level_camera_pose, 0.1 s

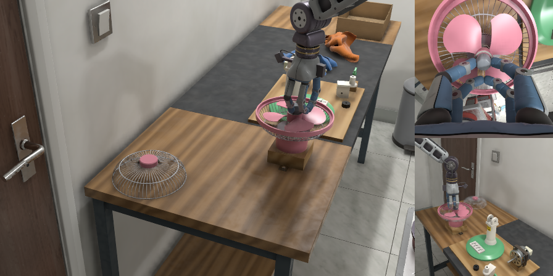R 255 663 1256, 1 100 0, 62 0 78, 22, tips 18 -19 147, 18 19 146, -18 6 142, -18 -7 142. Camera 830, 0 52 86, 100 -1 0
R564666564501600500562500578022t500500500i500500500m500500500r500500500

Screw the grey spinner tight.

R562666563501600500593500536007t500514495i500482493m500495498r500505498
